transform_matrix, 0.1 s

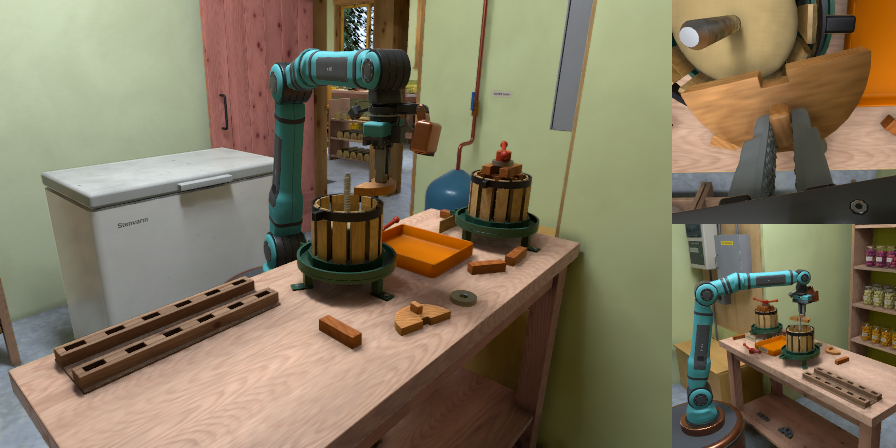R 624 319 265, -1 0 -100, -89 46 1, 13. Base. Camera 1661 273 500, -95 -5 -32, -6 100 0
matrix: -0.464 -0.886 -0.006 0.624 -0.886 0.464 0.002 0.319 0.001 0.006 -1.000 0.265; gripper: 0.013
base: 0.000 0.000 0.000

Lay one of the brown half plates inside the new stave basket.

matrix: -0.618 -0.786 0.002 0.645 -0.786 0.618 0.000 0.285 -0.001 -0.002 -1.000 0.257; gripper: 0.000
